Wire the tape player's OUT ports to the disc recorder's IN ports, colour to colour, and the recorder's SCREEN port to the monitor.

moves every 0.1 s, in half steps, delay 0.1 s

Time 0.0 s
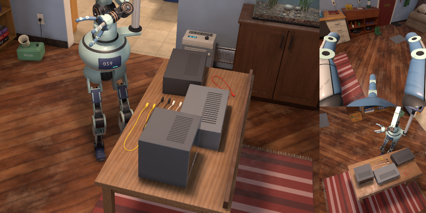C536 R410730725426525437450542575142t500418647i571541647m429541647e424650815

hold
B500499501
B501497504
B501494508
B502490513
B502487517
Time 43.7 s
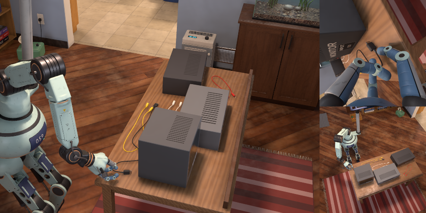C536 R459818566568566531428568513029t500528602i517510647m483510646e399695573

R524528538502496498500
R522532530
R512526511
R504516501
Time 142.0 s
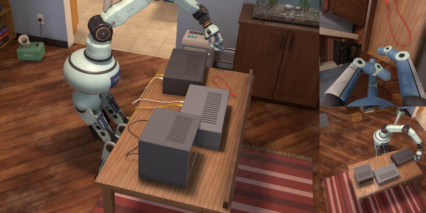C536 R598783795555568452448573545029t500528603i517510647m483510646e496694794

hold
R503520462500510500500
R503540423500520500500
R507550407502524500500
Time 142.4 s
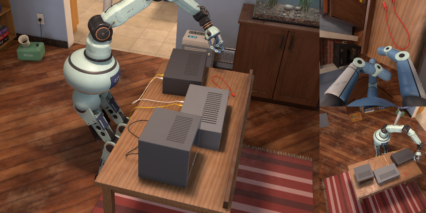C536 R598786789552569449450573547029t500528602i517510647m483510646e497695793

R506548409502526500500
R504546411500526500500
R504548411500524500500
R504548409500524500500
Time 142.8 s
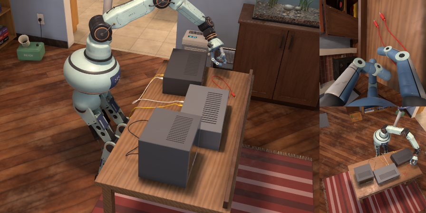C536 R599796768541569441460572557029t500528603i517510647m483510646e503702786

R504546411500524500500
R505550413500524500500
R506556417500524500500
R508568428500520500500
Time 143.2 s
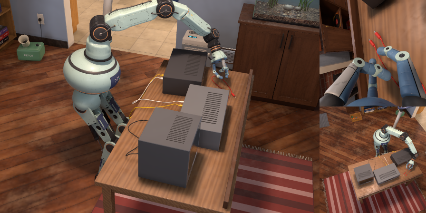C536 R600807749530569434471572563029t500528602i517510647m483510646e509713779

R508574444500514500500
R505548468
R500516490
R500500500500500498500
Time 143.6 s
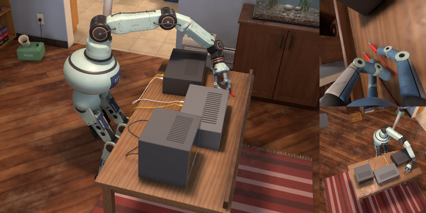C536 R601819739523570432477572566029t500528602i517510647m483510646e513728774

hold
hold
R505518497
R510536494502498502500
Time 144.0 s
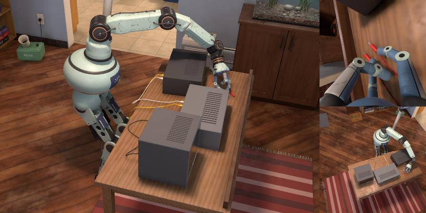C536 R601819739524570432477572566029t500528603i517510647m483510646e513728774

R508536492
R506524493500498500500
R503512497
Rm500501501
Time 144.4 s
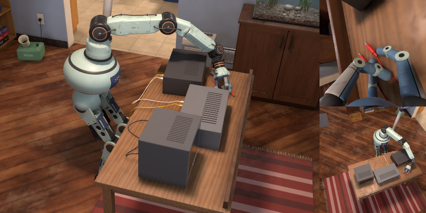C536 R603826737524570433476571566027t500528602i517508646m484508646e514735773

Ri500504502m499504503
Ri500506502m499506503
Ri490500501m509499501
Ri483493491m517493491
Ri485494491m515494491
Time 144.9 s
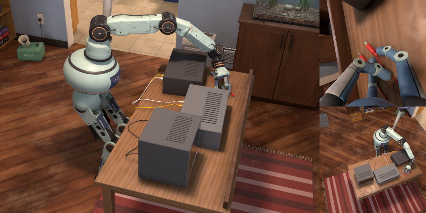C536 R603826737524570433476571566025t500528603i515507647m486507647e514735773

Ri492498495m509497494
Ri493502497m508500496
hold
Rt500500498m508499496
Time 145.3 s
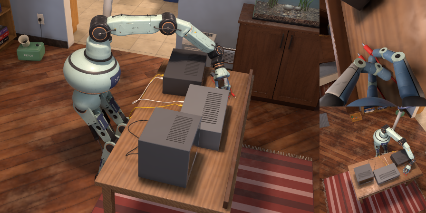C536 R602826737524570433476571566015t500528603i509503644m492503643e514736773

hold
hold
hold
R494468492503494503500
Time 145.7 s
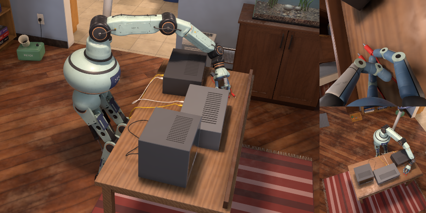C536 R602826737524570433476571566016t500528601i510504644m492504643e514735773

R489436483509486504500
R486424478513480505500
R486424478515476505500
R485424476516474502500
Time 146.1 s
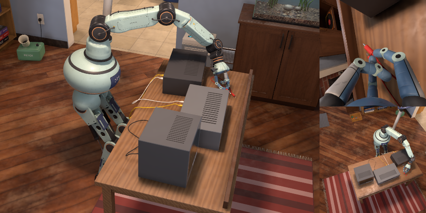C536 R600814734529575441466566567016t500528601i510504644m492504643e512719769

R484426472516474500500
R477432464515476497500
R473440457511478496500
R467450447509480496500
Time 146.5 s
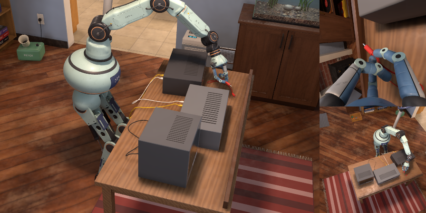C536 R597798727541581457454559566016t500528601i509505644m492504643e503698761

R462460442510482494500
R454470442508482494500
R444478450507482495500
R433486469507482495500
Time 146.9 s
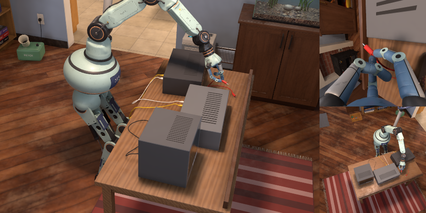C536 R588790716549581468447557563016t500528601i509505644m492504643e492685752

R425490485505482495500
R419498504505478495500
R416504520507476495500
R414508528506480493500
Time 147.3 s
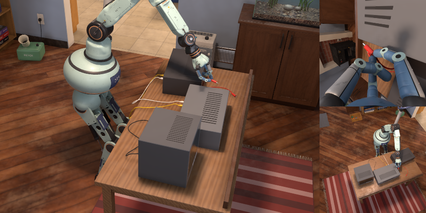C536 R571788714557580480440557556015t500528601i509505644m492504643e481675747

R415510530504482493500
R421510525502484492500
R419510521504486491500
R419512513502488490500
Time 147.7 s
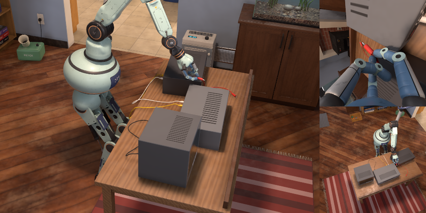C536 R553789720564576490437560550016t500528601i509505644m492504643e472668747

R420516502500492492500
R423522489498496491500
R427530477498500491500
R438544476497502493500
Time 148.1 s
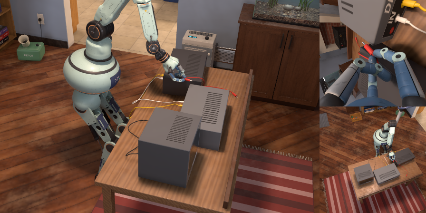C536 R536793720570571493439564546016t500528601i509505644m492504643e468666743

R453558479497500493500
R472572488495498493500
R489576493495496493500
R498568498497496497500
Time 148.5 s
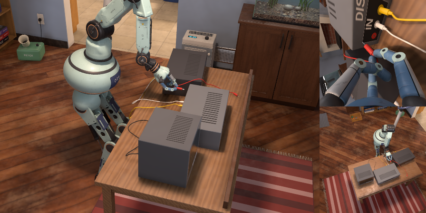C536 R527806716574567492443569544016t500528601i509505644m492504643e474675732

R505556497498496500500
R511542498
R511528498502498500500
R506516499
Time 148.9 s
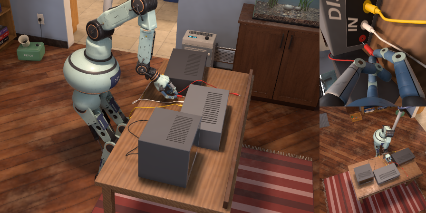C536 R529817715575566493442570542016t500528601i509505644m492504643e483688724

R502506498
hold
hold
R504496491501490506500
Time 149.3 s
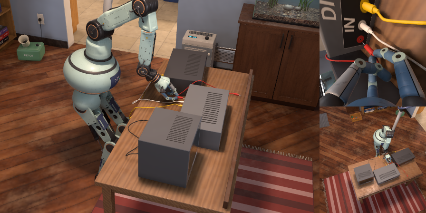C536 R529818715575566494442569542015t500528601i509505644m492504643e484690723

R508492481501480513500
R505492485502484511500
R499498494
hold
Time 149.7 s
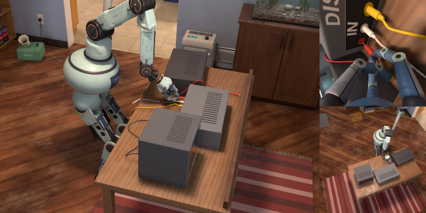C536 R530817713570571502434565537016t500528601i509505644m492504643e481687723

hold
hold
hold
hold
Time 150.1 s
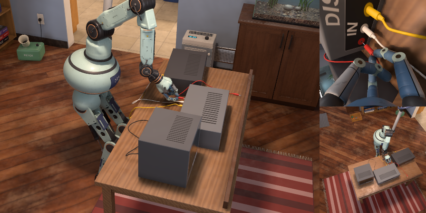C536 R530817713570571502434565537016t500528601i509505644m492504643e480687723

hold
hold
hold
hold
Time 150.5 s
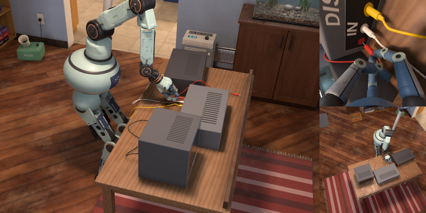C536 R530817713570571502434565537016t500528601i509505644m492504643e480687723

hold
R504500499500498500500
R508500500
R509500498
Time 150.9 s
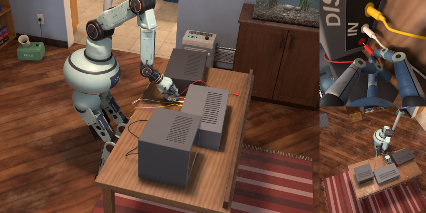C536 R531817713570571502433565537016t500528601i509505644m492504643e480687723

R509500498
R513500497
R515498495
R515496495
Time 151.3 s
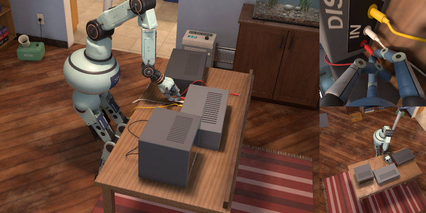C536 R533818712570571502433565536016t500528601i509506644m493504643e481687723

R515496495
R513498497t500499499
hold
Rt500500501
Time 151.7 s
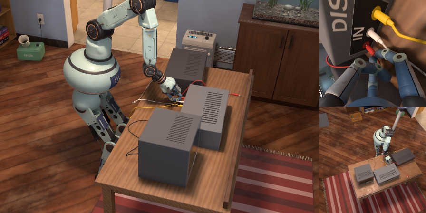C536 R535817712570571503433565537017t500528600i509508644m493506643e481687724

Ri493496496
hold
R510500494t500500501
R514498493
R515498495
R515498499
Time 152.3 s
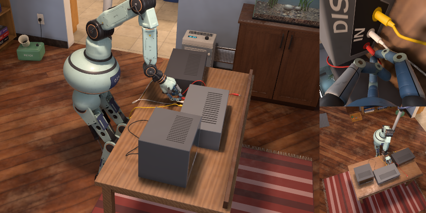C536 R535817711570571503433565537018t500528602i509508644m493508644e481687724

R512498494
R511498488t500500498
R512500492
R514500501t500500499
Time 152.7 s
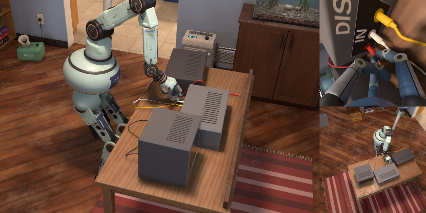C536 R536816711570572503433564537020t500528601i509510644m492509644e481686724

R513500497t500500501
R511500488
R512500492t500500502m508492495
R514498501
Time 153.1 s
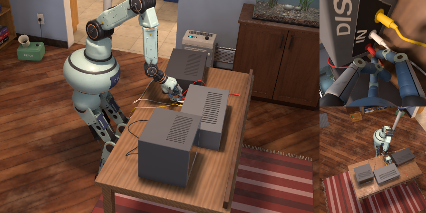C536 R536817711570572503433564537021t500528601i509510644m492510644e481686724

R515498499
R513500495
hold
hold
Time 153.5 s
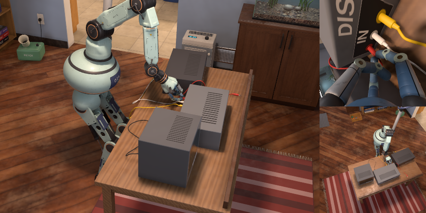C536 R537816711570572503433564537020t500528602i509510644m492509644e481686724

R507500495
hold
hold
R500500498
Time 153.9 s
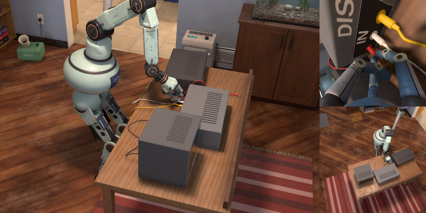C536 R537816711570572503433564537020t500528602i509510644m492509644e481686724

R496502499
R496502499
Ri494498497m509496496
Rt500500498i494499497
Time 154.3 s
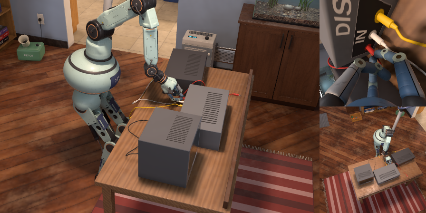C536 R536817711570571502433565536017t500528603i508507644m492506644e481687724

Rm509497495
Ri508504499m493504499
hold
R500500500i508504499m492504499
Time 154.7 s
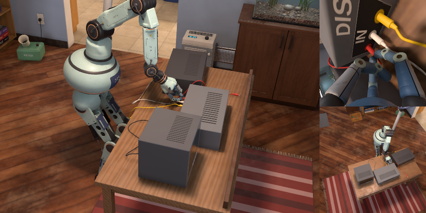C536 R536817711570571502433565536019t500528601i510507642m490507643e481687724

Rt500500501i509505503m492504502
Ri506503504m496501502
Rt500500502i503501504m499500503
Ri502501503
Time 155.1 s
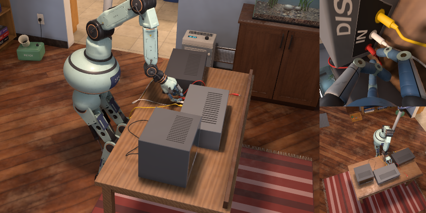C536 R536817711570571502433565536028t500528601i515509643m482511645e481687724

Ri502501503
hold
hold
R478460499500504502500
R459420499500508502500
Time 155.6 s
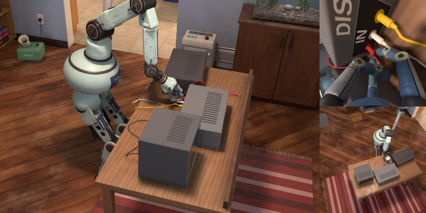C536 R536816711570571502433565537027t500528603i515509646m483510646e481687724

R463400500499508504500
R483398504497504505500
R513404513495500505500
R541416526493496505500
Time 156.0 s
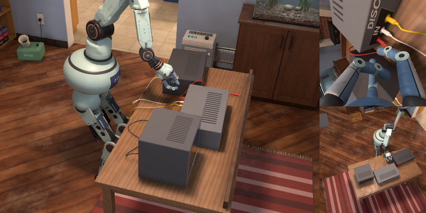C536 R530794711568573497433564538029t500528603i516510647m483510646e467669734

R565442537495490505500
R584466548494488507500
R593482552494490507500
R592490554494492507500
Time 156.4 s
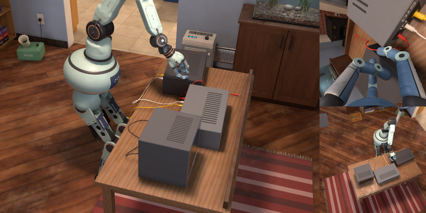C536 R545783720565576498428562531029t500528603i517510647m483510646e463662746

R590494553492494506500
R593496552491496504500
R594508548491498504500
R595522544491502504500
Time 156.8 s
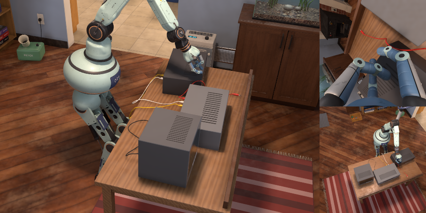C536 R566783731561579496424560524029t500528603i517510647m483510646e471666751

R593538533489506504500
R588552526489508504500
R585560521487512501500
R586566517486514497500
